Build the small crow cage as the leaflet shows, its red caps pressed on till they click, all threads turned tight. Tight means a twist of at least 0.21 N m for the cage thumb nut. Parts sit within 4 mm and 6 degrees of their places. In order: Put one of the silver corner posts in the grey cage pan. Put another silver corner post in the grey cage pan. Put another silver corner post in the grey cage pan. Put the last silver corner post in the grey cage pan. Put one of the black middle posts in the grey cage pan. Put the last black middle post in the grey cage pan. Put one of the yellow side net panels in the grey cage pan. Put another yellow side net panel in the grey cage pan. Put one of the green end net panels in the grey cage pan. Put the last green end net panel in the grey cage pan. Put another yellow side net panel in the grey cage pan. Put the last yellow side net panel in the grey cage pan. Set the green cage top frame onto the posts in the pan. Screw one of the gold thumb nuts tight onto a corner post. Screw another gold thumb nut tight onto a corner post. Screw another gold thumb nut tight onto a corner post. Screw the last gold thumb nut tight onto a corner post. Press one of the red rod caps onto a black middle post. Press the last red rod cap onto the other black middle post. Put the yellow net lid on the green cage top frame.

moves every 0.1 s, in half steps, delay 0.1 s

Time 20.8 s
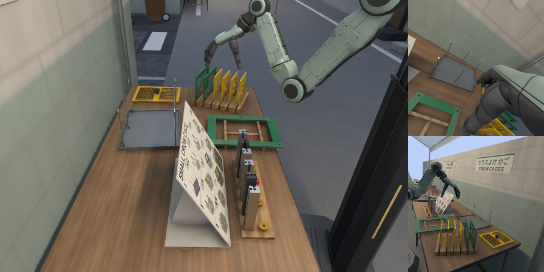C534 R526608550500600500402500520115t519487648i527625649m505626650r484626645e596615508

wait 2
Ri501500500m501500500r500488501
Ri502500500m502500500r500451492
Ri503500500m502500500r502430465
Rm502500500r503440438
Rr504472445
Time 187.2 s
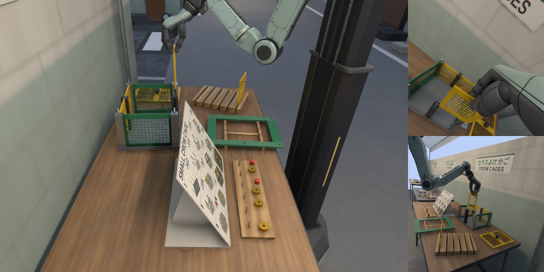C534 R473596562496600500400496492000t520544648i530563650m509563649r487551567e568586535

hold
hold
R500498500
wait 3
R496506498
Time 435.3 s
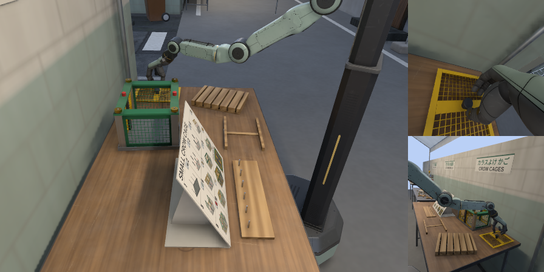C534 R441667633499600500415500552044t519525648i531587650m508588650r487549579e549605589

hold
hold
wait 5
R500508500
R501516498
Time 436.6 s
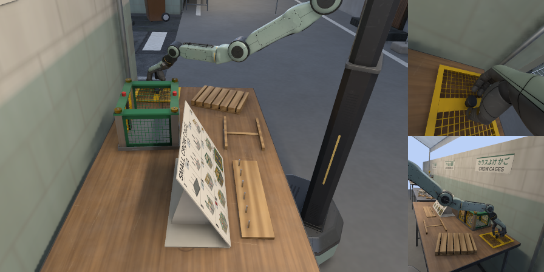C534 R441673633500600500415500552044t519525648i531587650m508588650r487549579e548603590

hold
hold
R500500500
hold
Rt500501500i500498500m500498500
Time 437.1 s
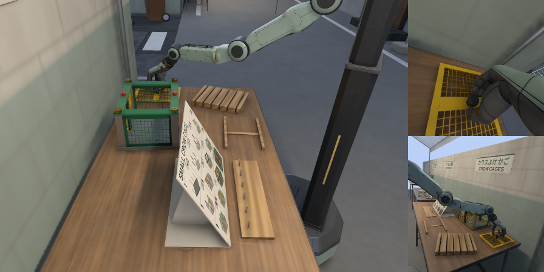C534 R441675633500600500415500552044t519525648i531587650m508588650r487549579e548603590

Rt500505500i500495500m500495500
Ri500495500m500495500
Rt500504500i500495500m500495500
Rt500503500i500495500m500495500
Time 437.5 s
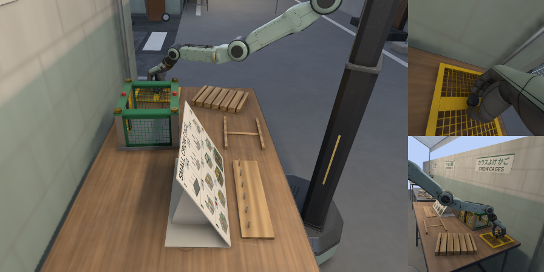C534 R441675633500600500415500552035t519529648i531583650m508583650r487549579e548603590

Rt500503500i500495500m500495500
Rt500504500i500495500m500495500
Rt500504500i500494500m500495500
Rt500499500i500499500m500495500
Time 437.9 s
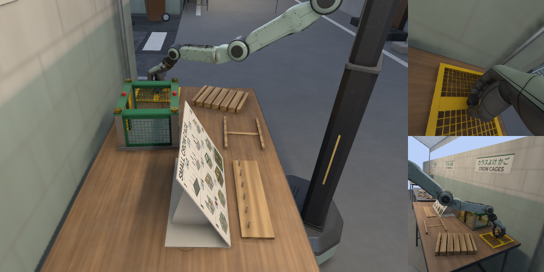C534 R441675633500600500415500552026t519532649i531577650m508577650r487549579e548603590

Rm500495500
Rt501507499i499495499m500498499
Rt502519495i499490497m500495497r500500497
R500498500t502521495i499490497m500494497
R500488500t502521494i499489497m499492497r500500496
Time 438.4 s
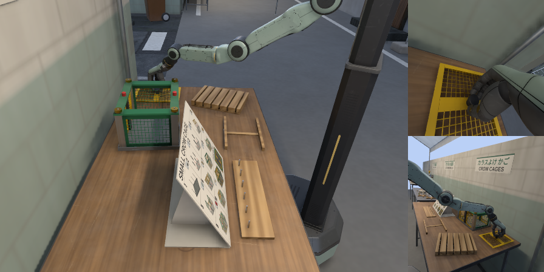C534 R441675633500600500415500552023t519532649i531575650m508574650r487549579e548603590

R500472500t502522493i498488496m499491496r500500497
R502448496t502522493r500500497
R501424494500498500500t503522494i498487496r500500497
R500402487500492500500t503525492i497486495m500490495r500501497
